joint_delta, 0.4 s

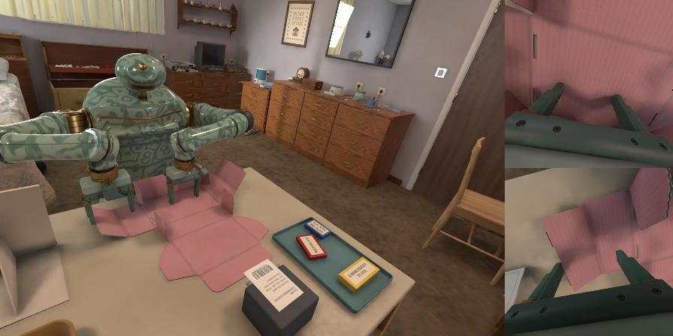R joints 125 52 -91 108 -116 114 -158, 553 -233 53, 0 6 -100, 4 100 6, 92. L joints 125 13 -97 98 -111 102 -128, 526 3 15, 0 0 -100, 1 -100 0, 86. Torso joints 92. Base. Camera 1230 -381 550, -64 63 -45, 65 75 13

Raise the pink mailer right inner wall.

R496478545485547490525499 L492498494499496494503501
